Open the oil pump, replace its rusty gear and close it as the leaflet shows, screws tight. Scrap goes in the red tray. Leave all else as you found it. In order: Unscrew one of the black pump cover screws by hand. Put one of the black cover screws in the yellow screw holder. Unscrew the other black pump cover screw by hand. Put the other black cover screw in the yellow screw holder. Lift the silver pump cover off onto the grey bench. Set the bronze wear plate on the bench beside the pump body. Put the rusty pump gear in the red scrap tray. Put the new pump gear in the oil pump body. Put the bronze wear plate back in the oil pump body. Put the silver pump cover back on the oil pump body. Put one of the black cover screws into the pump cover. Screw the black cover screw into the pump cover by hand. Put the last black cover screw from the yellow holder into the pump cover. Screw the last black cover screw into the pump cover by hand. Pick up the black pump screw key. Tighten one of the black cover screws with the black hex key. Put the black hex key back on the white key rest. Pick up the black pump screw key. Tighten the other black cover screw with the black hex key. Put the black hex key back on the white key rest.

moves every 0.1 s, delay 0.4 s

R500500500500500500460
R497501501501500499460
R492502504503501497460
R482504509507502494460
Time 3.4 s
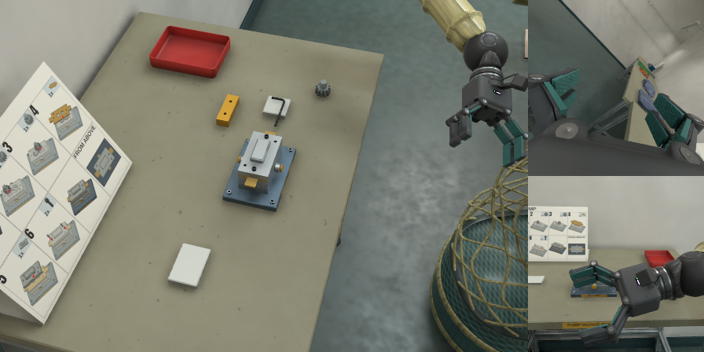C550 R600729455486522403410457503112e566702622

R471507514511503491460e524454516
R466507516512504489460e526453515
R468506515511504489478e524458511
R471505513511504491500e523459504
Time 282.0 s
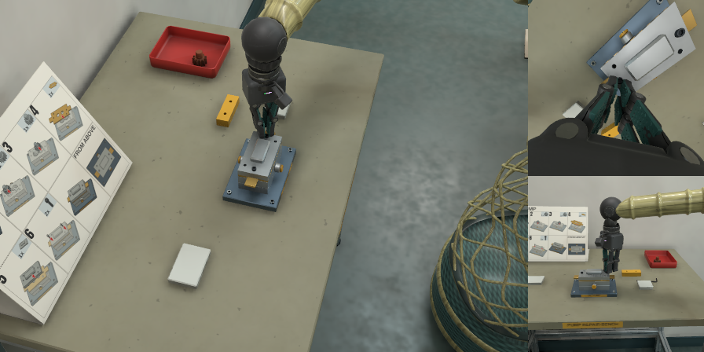C550 R497761505500600500402500479008e565690603

R507500494500551499500e507481488
R506500493500549500500e507482487
R504500495500534500500
R502500498500514500500
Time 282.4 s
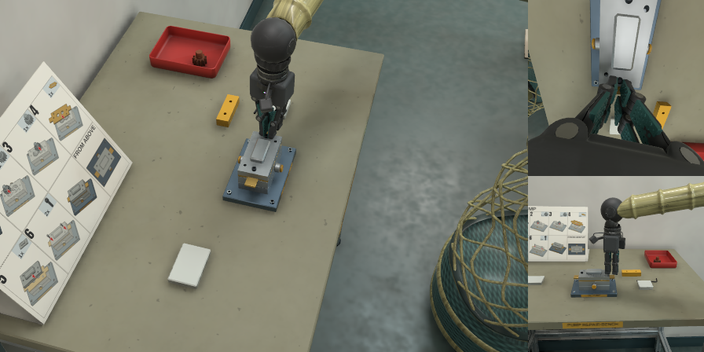C550 R501761504499600500416499554008e568682602

hold
hold
R498500503500478500514
R496500506500456499506
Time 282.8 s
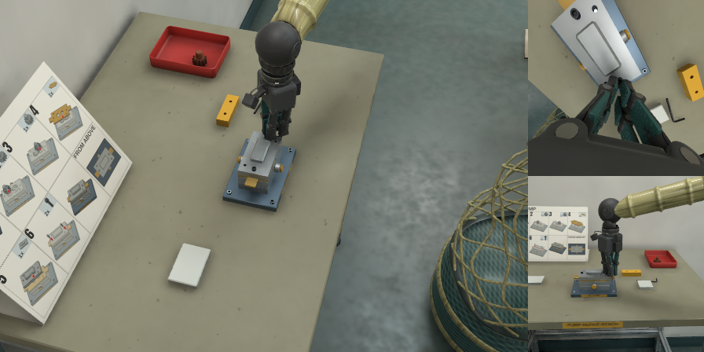C550 R503761502500600500460499592008e571675597

R494500507500448499500
R492500506500448500500
R491499504500449500500
R491500502500449500500
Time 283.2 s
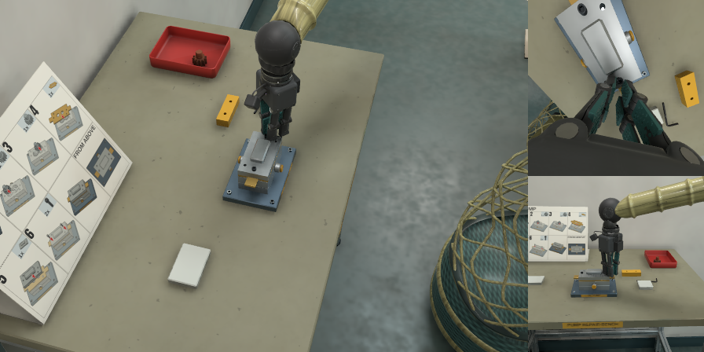C550 R503761503500600500442500581020e570676598

R491500500500449500500
R491500498500449500500
R492500497500452500486
R498501498501483500500
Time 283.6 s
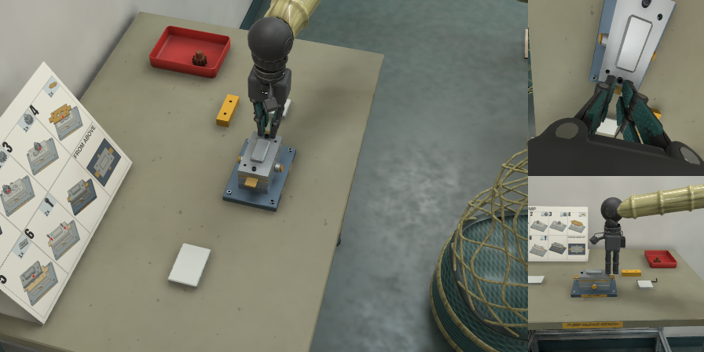C550 R499761505500600500401500517014e567684602

R504500501500524501500
R508500502500546501500
R509500501500552500500
R510500499500552500500
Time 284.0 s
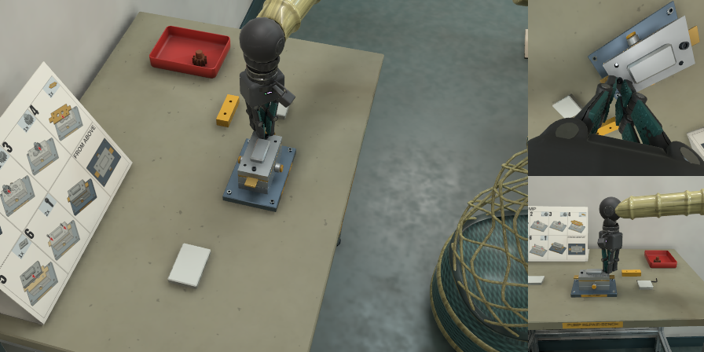C550 R496761505500600500413500450009e564692603

R509500497500551500500
R509500496500551500500e507480491
R507500494500551499500e508479488
R507500493500551499513
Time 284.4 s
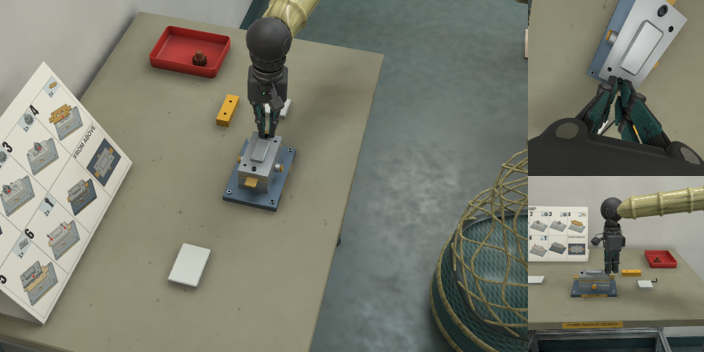C550 R499762505500600500401500514009e566687603

R503500496500525500500
R498500502500483500500
R495499505499456500493
R493500506500449500500
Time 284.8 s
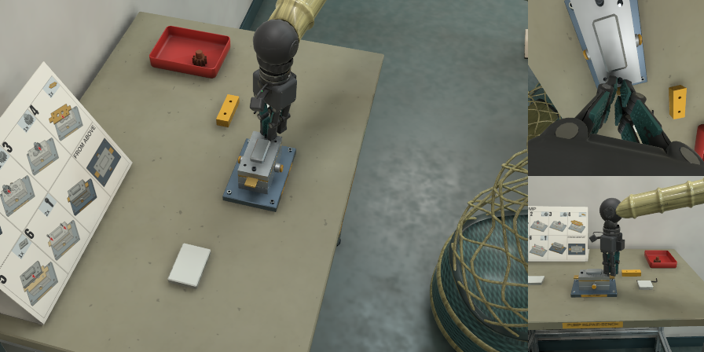C550 R502762503500600500439500579009e569678599

R492500505500449500500
R491499502500449499500
R491500501500449500500
R491501499500449500500
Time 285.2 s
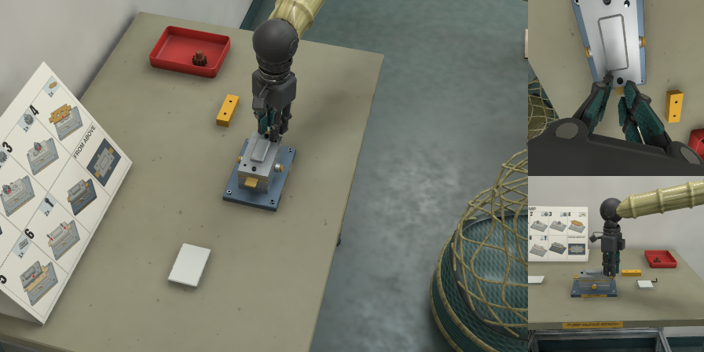C550 R501762504500600500419500559016e569679600

R491500497500448500500
R495500498501468500486
R502500500500509500500
R508500502500540501500
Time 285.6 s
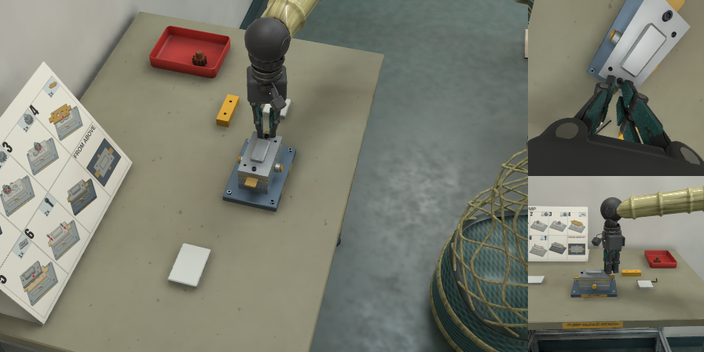C550 R497762505500600500401500486014e566687603

R509500501500550501500
R509500500500551500500
R509500498500552499500
R509500496500552499500
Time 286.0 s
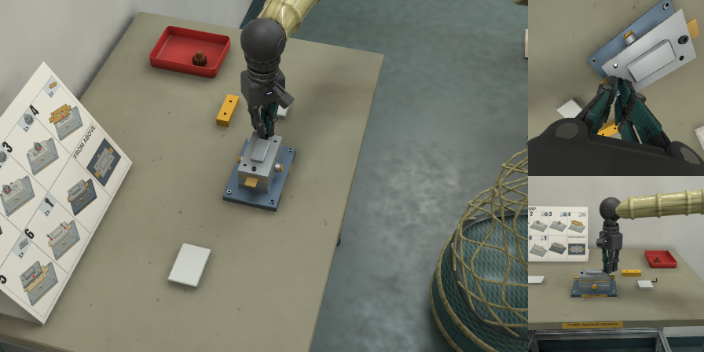C550 R497762505500600500405500468008e564691603

R508500495500551500500
R507500493500551500500
R505500494500538500514e506484489
R500500500500500500500
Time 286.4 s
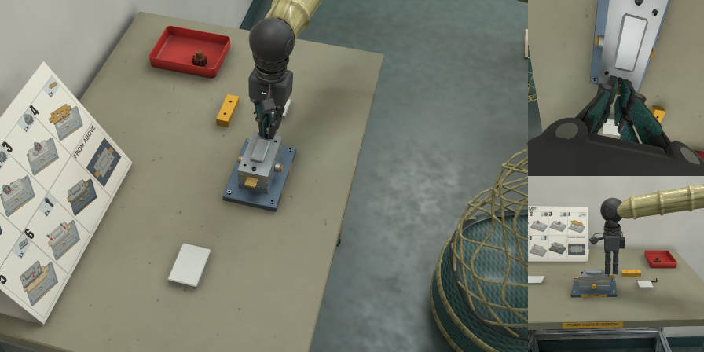C550 R500762505500600500410500544008e567684602

R496499505500465500506
R493500506500451499500
R492500505500448499500
R492500503500448500500
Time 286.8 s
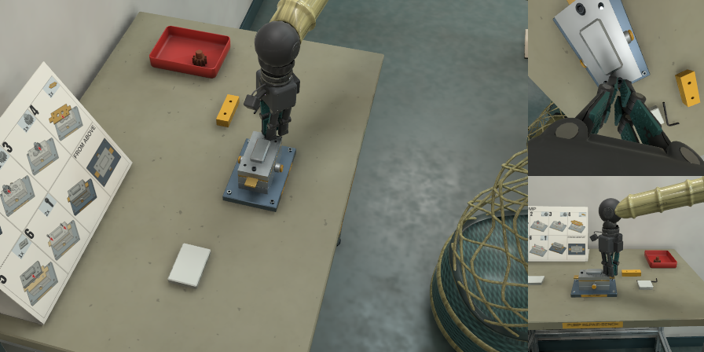C550 R503762502500600501450499587012e570677598

R492500502500449500500
R491500500500449500500
R491500498500449500500
R492500497500456500486
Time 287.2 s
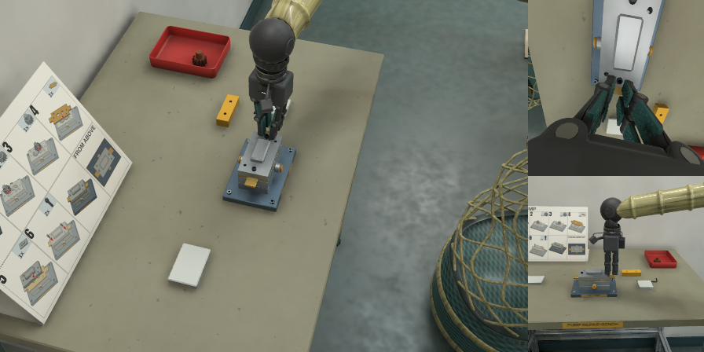C550 R500762505500600500405500532014e567683602

R499500499500492500500
R506500502500530500500
R508500502500548500500
R509500501500552500500
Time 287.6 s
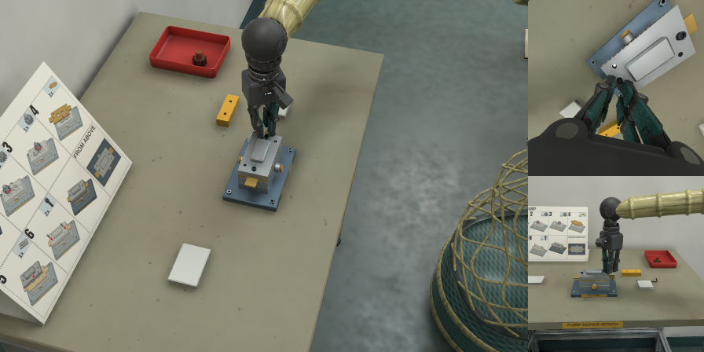C550 R496762505500600500409500458014e565691603

R510500499501552500500
R509500497500552500500
R508500495500551500500
R507500494500551499500e507480488
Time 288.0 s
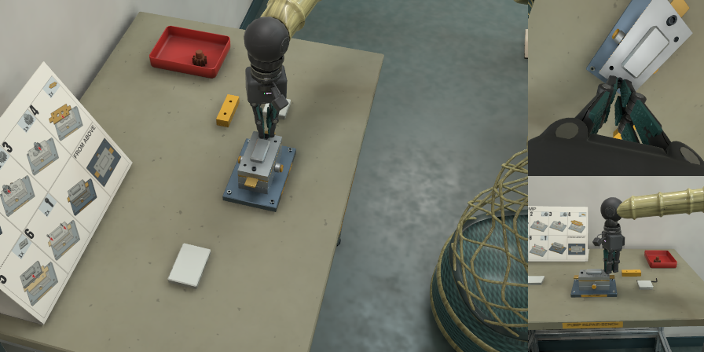C550 R498762505500600500400500498009e565689603

R506500493500550499500
R504500495500534500500
R502500498500513500500
hold
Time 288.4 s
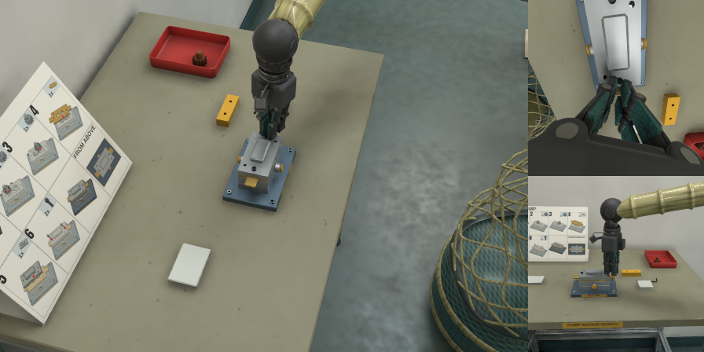C550 R502762504499600500428499569009e568681601

hold
R499500503500478500513
R496500506500457500505
R493500507500449500500
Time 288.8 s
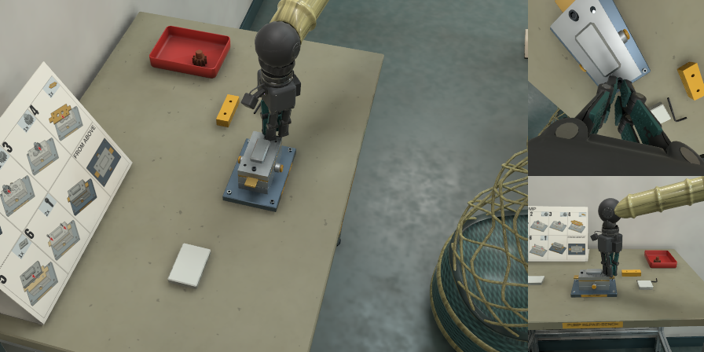C550 R503762502500600500461500592009e570675597

R492500505500448499500
R492499503500448500500
R492500502500448500500
R491500501501449500500
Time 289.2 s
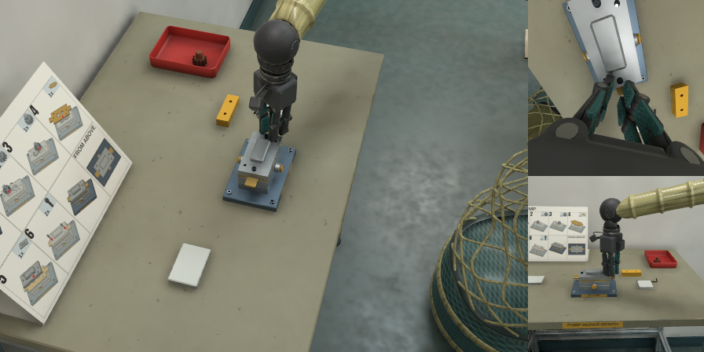C550 R502762504500600500427500569014e569679600

R491500498501449500500
R492500497500452500486
R498501499500484500500
R504500502500524500500
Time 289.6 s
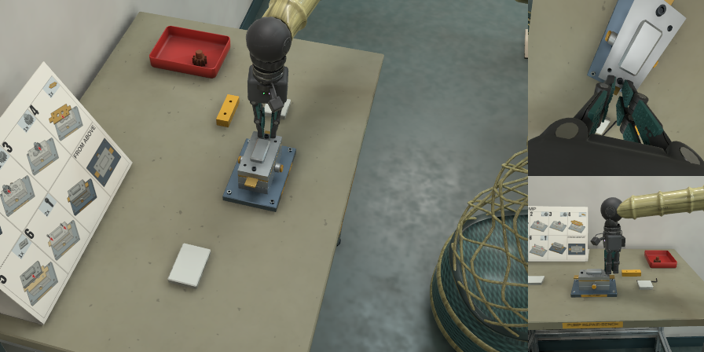C550 R498762505500600500400500497014e566687603

R508500502500546501500
R509500501500551500500
R509500499500552500500
R509500497500552500500
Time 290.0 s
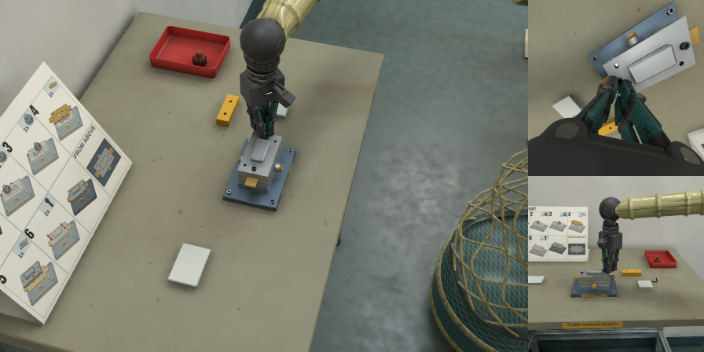C550 R496762505500600500409500458008e564692603

R509500496500552500500
R508500494500551499500
R507500493500550499514e507481486
R503500496500524500500
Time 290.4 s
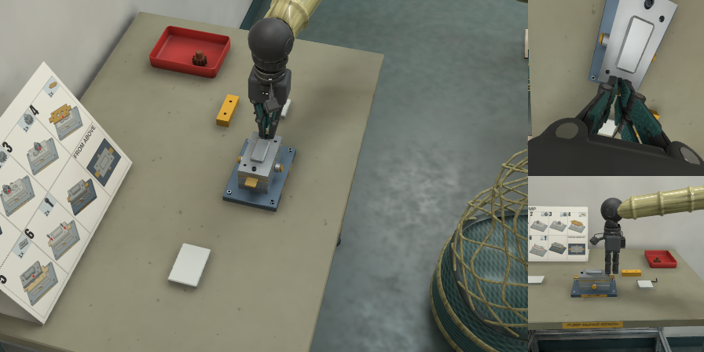C550 R500762505499600500406499533008e566686603

R499500502500483500500
R495500506500456499493
R493500506500449499500
R492500504500448500500
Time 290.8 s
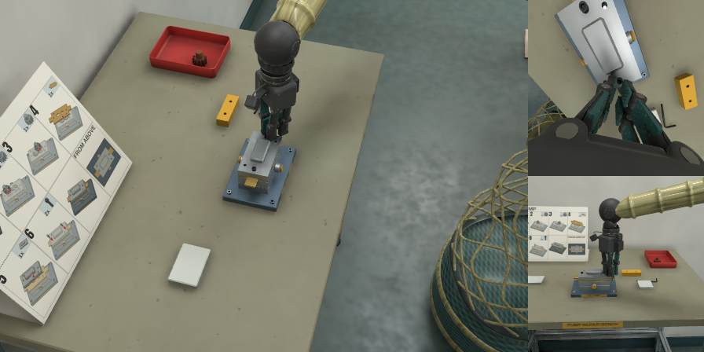C550 R503762502500600500451499587018e569678599

R491500502500449500500
R490500501500449500500
R491500499500449500500
R492500497500449500500
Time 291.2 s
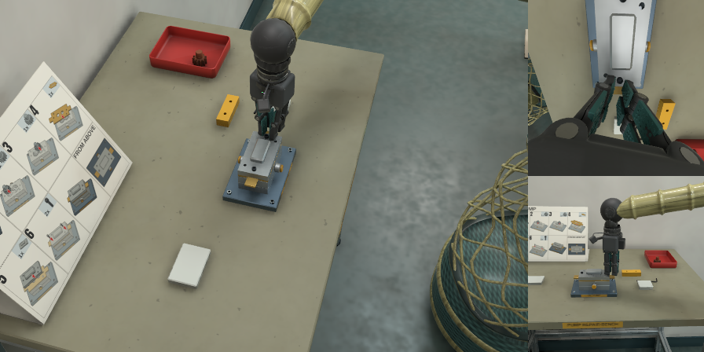C550 R500762505500600500410500543014e568682602

R495500498500468500486
R501500501500509500500
R507500503500540500500
R509499501500551500500
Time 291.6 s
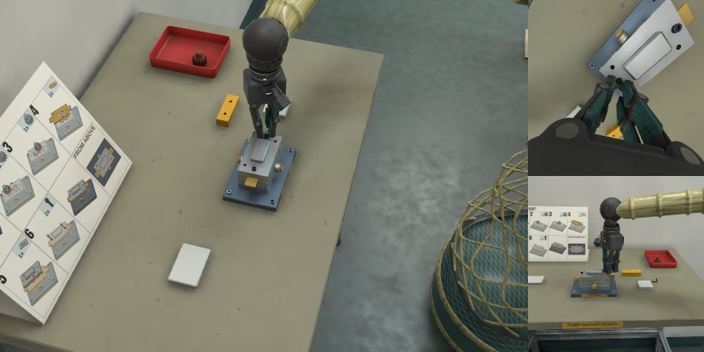C550 R496762505500600500405500467014e565690603

R510499500500552500500
R509499498501552500500
R509499496500551500500
R508499495500551500500
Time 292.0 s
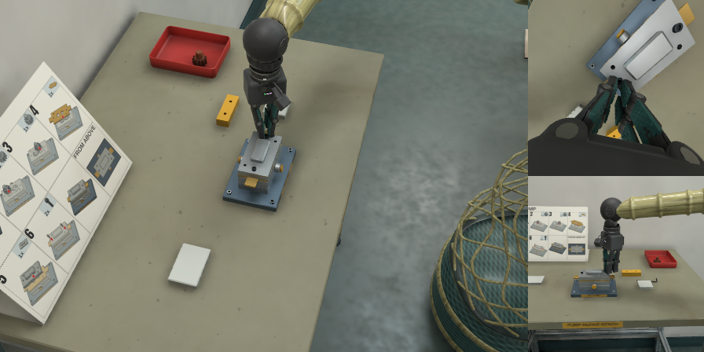C550 R497762505500600499401500486009e565690603

R507499493500551500500
R505499494500538500513
R501499500499500500500
R497499505499465499505
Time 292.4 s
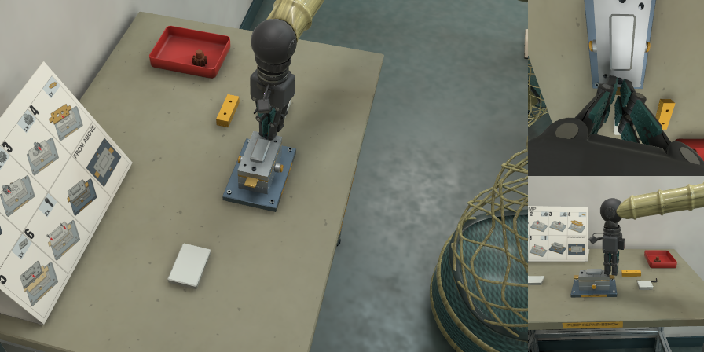C550 R501762504499600500420499560009e568683602

R493500507500450499500
R491500505500448500500
R492500502500448500500
R492500502500449500500
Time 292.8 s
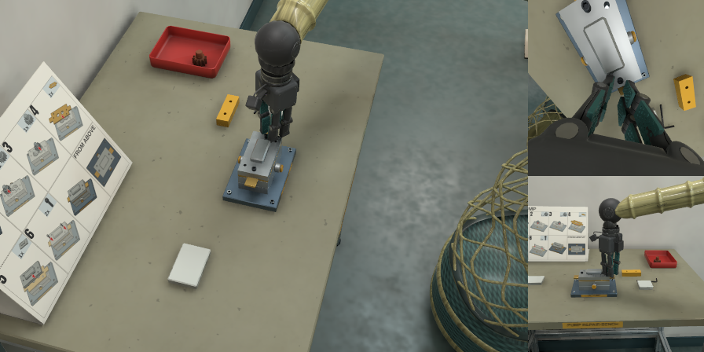C550 R502762503500600500438500579022e569678599

R491501500500449500500
R491500498500449500500
R492500497501456500486
R499500499501492500500
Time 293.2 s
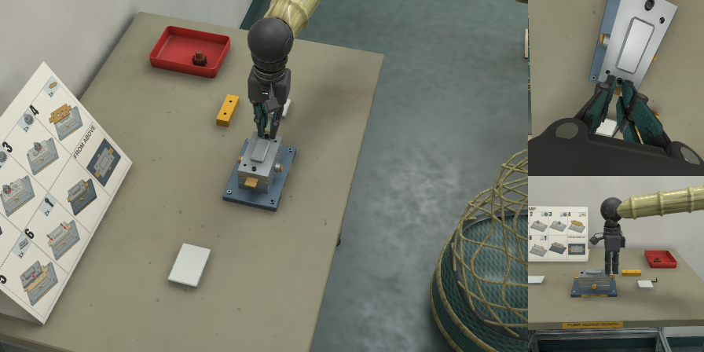C550 R499761505500600500401500513014e566686603

R506500502500530500500
R509500502500548501500
R510500500500552500500e508480499
R509500498500552500500
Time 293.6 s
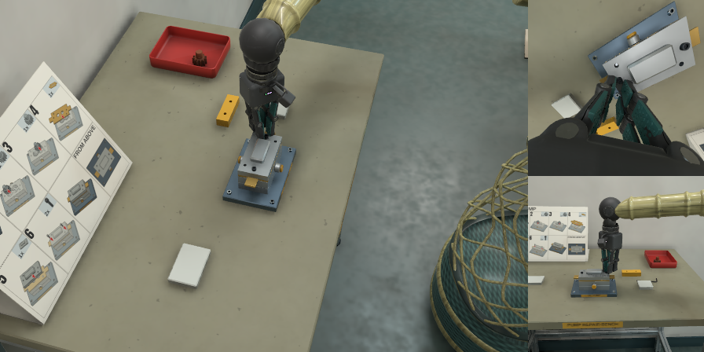C550 R496762505500600500413500450009e564693603

R509500497500551500500
R509500496500551500500
R508499494499551499500
R506499493500549499500
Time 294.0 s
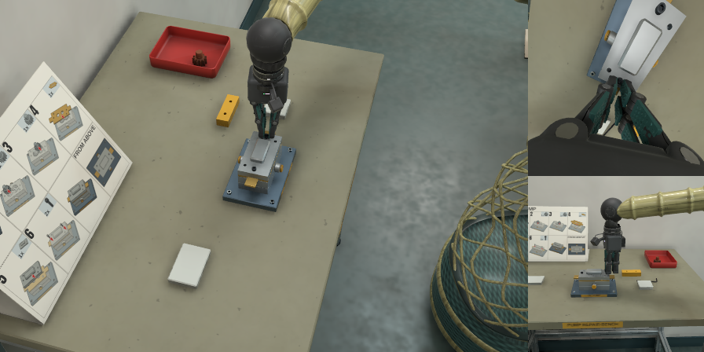C550 R499762505500600500402500518009e566687603

R504500495500534500500
R502500497500514500500
hold
hold
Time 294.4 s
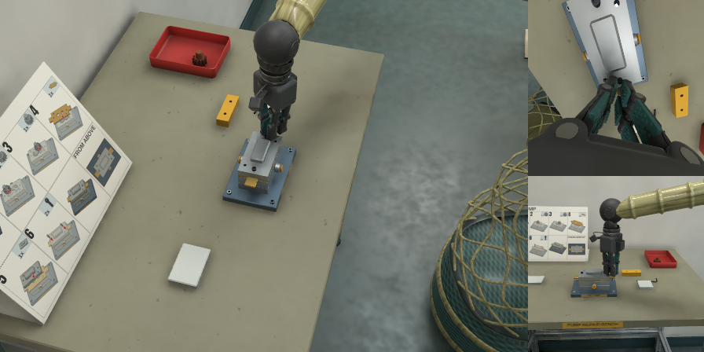C550 R502762503500600500442500581009e569680600

R501500500500500500510
R501500500500500500505
hold
hold
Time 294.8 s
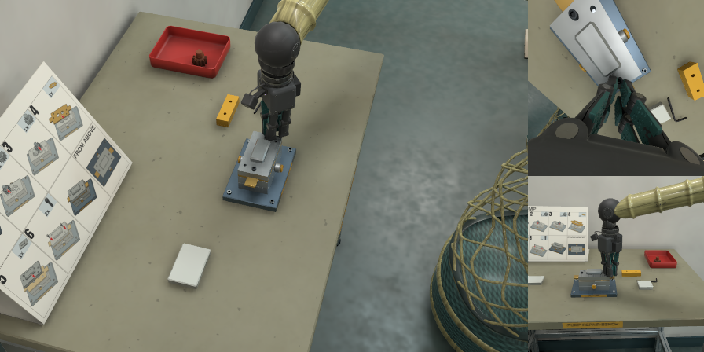C550 R503762502500600500460500592009e570677597

R500498499
R500494500
R499490504500496500500
R498489513500486500500
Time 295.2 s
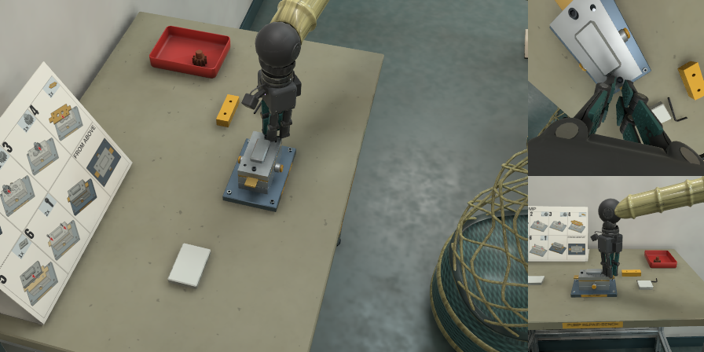C550 R503762502500600500460500592014e570677598

R496492522500476500506
R495497529500469500500
R494499531500465500500
R494499533500464500500
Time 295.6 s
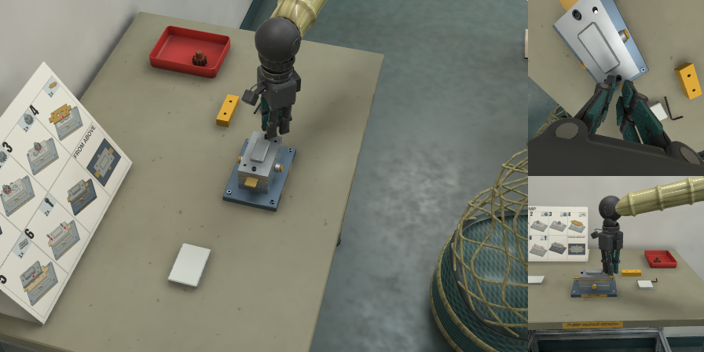C550 R503759503500600500456500590014e570676598

R494498532500464499500
R494497533501464499500
R494497532501464500500
R495499532500464500500
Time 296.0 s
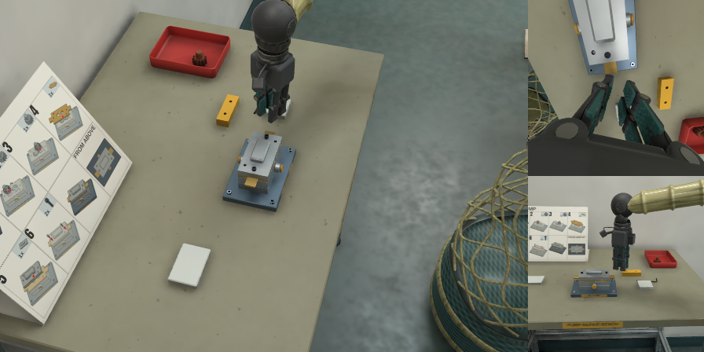C550 R500757516499600500419500559020e571679609

R495501532500464500500
R493501532500465500500
R494502532501464500500
R494505532501464500500
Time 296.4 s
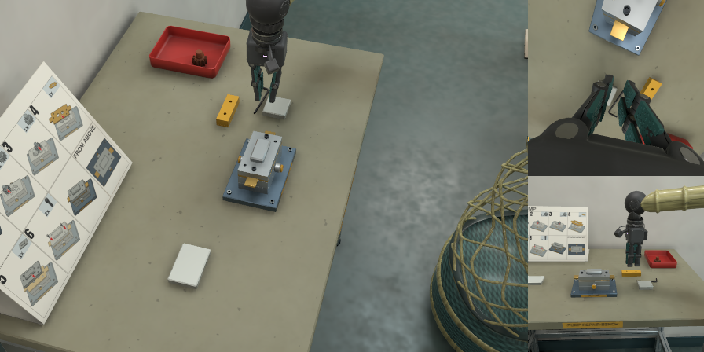C550 R498756530500600500400500508020e572685622

R494510532500464500500
R494516533500464500500
R495520531501466499500
R495524528501468500500
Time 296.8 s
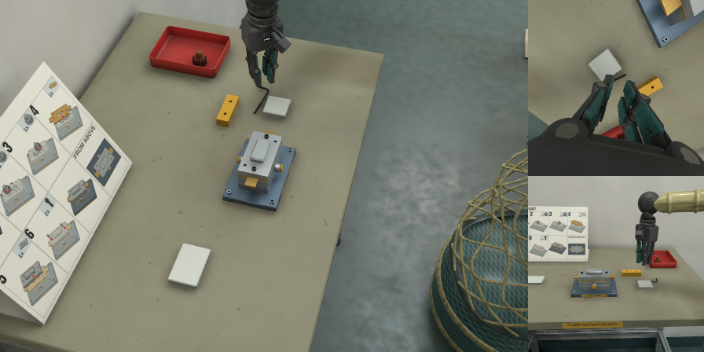C550 R495757544499600500410499456020e575690633

R496523522500475500500
R499518511500487500500
R500510502
R501505498501499500500
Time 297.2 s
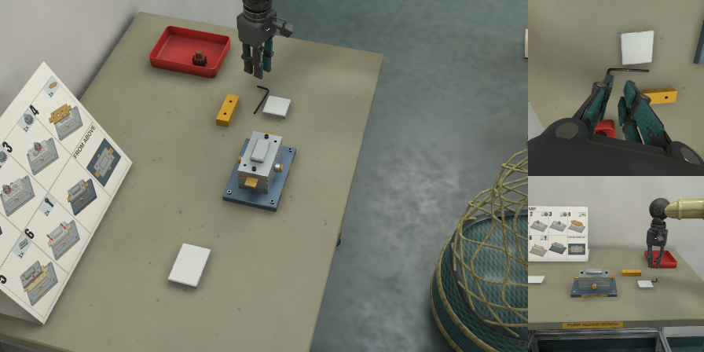C550 R492765558500600500445500417020e577697642

R501503499
hold
R500500500
hold
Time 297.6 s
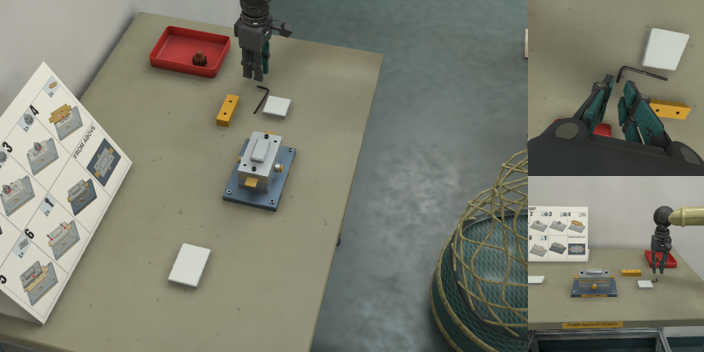C550 R492772563500600499460499408020e578702646

hold
hold
R500504499500500500494
R500508499
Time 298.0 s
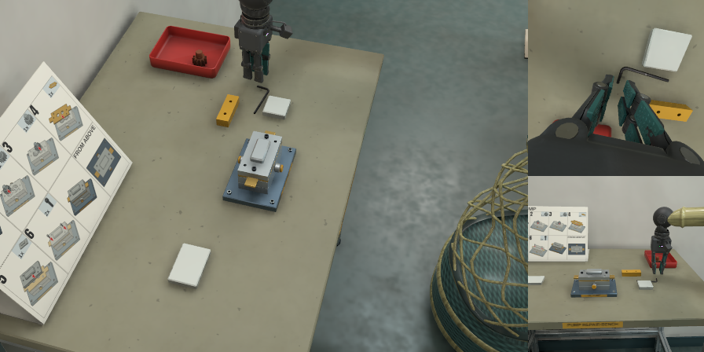C550 R492772563500600500461500408020e578702646

R500513499
R501515499
R501513499
R500508499
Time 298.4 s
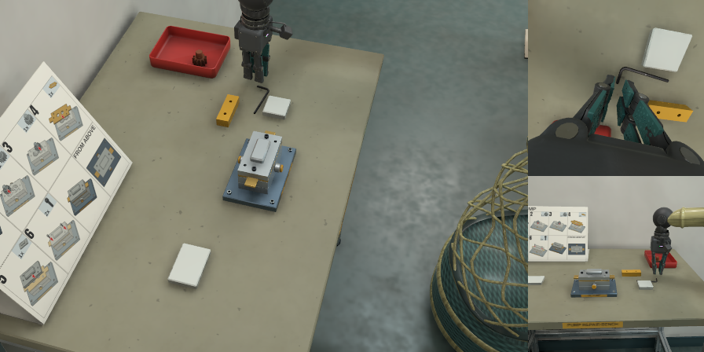C550 R492773563500600500460500408014e578703646

R500505499
R501504499
R501503500
R500502500
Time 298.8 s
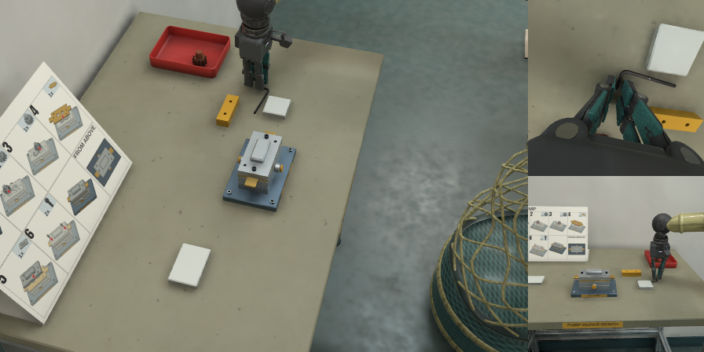C550 R492779562500600500460500408014e577705646

hold
hold
R500500500500500500486
hold
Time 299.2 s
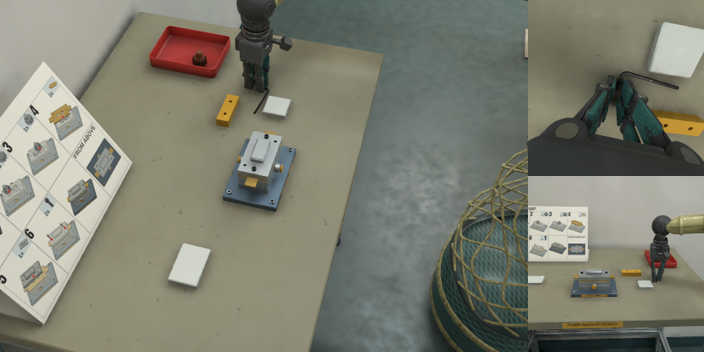C550 R492781562500600500460500408014e577706645

hold
hold
hold
hold
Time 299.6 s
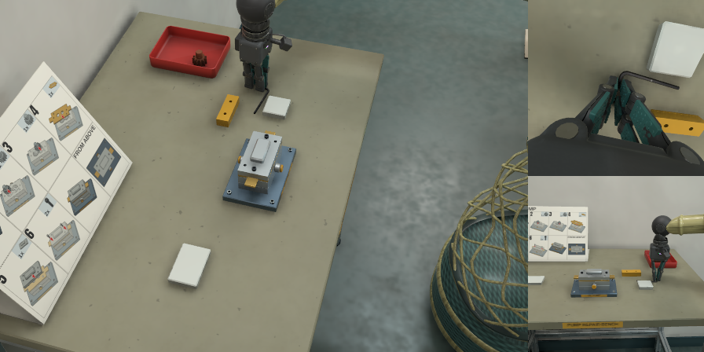C550 R492781562500600500460500408005e576706645

R501496499
R501493499
R500489499
R500486499
R503481495500499500500
R508478488500497500500
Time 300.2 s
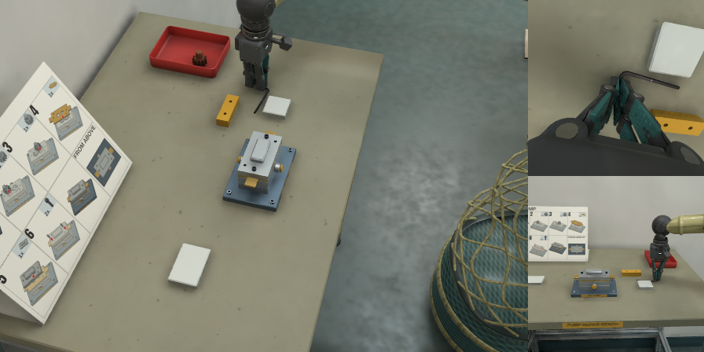C550 R492780562500600500460500408004e577706646

R516484475500494500500
R522495465500491500500
R518508471500492500500
R511515482500495500500
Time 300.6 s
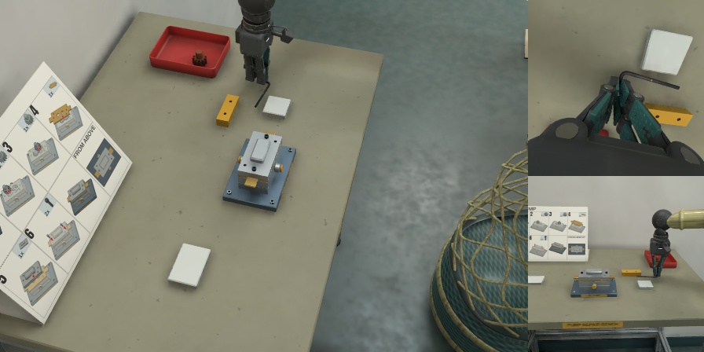C550 R493773561500600500462500408004e577703645

R505515493
R502509498
R501504499
R500502500500500500510
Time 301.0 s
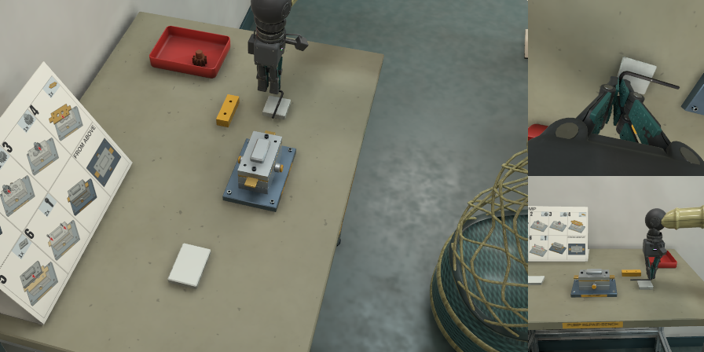C550 R500773549500600500472500404004e576700642

R500501500500500500508
hold
hold
hold
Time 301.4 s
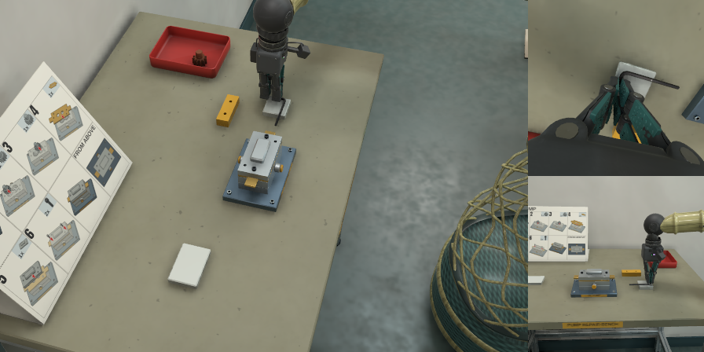C550 R501777548500600500473500404004e575702641

hold
hold
hold
R500495500
